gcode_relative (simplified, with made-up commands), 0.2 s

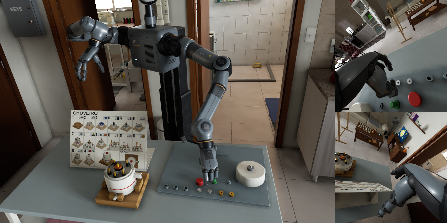R 504 24 1291, 0 0 -100, 100 0 0, 96, tips 17 -13 122, 29 106 123, 6 107 125, -18 107 121. L 461 665 923, 0 0 -100, -64 -77 0, 15, tips 18 -24 108, 26 -68 109, 6 -44 75, -13 -40 66. Camera 1138 1142 1717, -63 -61 -48, -66 74 -8

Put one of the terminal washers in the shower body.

T2 G91 G1 X-10.6 Y12.4 Z-21.3 A0.0 B0.0 C0.5 S15.1
